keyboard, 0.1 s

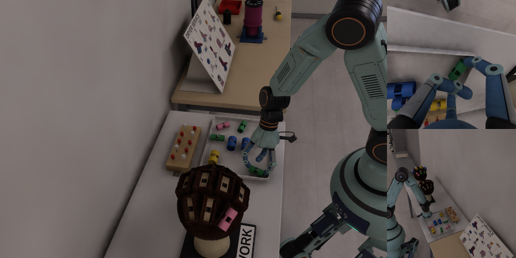R 178 880 812, -14 97 -21, -52 -26 -82, 51, tips 0 29 102, 32 17 147, -31 17 147. Base. Camera 867, -4 65 75, 100 5 0

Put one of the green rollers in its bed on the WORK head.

> x15
